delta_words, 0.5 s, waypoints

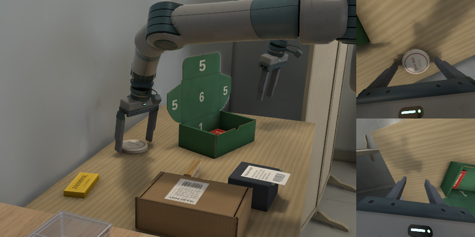R 349 441 1696, -13 98 12, -66 0 -75, 64. L -132 548 1423, -13 99 11, -67 0 -74, 128. Base. Camera 573, 1 31 95, 100 -3 0

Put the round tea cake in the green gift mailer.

R right 0 L down 8 away 1 tipaway 0 B500500500
